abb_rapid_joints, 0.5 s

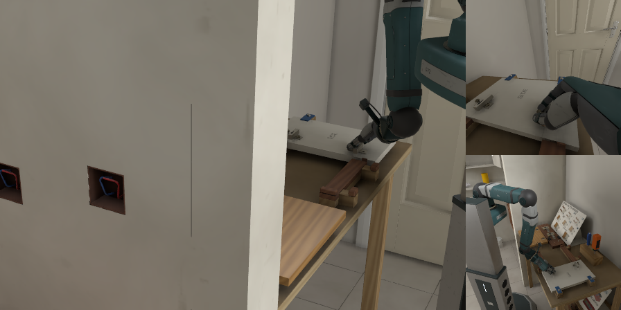R joints 100 85 113 -73 61, 14 -462 54, 43 -58 -69, -81 -58 -2, 2, tips 15 34 124, 16 58 126, 6 44 71. Torso joints 921. Base. Camera 1018 1067 825, -37 -84 -41, -92 39 2
MoveAbsJ [100.3,84.5,112.8,-73.0,60.7], vmax, fine, tool0;
g_MoveTo 1.5;
Set_thumb [15.4,34.3,124.0];
Set_index [15.8,57.5,125.6];
Set_middle [6.3,44.1,71.3];
Set_torso [921.3];
Set_base [0.0,0.0,0.0];

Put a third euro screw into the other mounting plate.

MoveAbsJ [100.4,83.5,113.9,-73.0,60.6], vmax, fine, tool0;
g_MoveTo 0.0;
Set_thumb [15.3,35.6,124.3];
Set_index [16.0,55.3,125.0];
Set_middle [6.3,44.0,71.0];
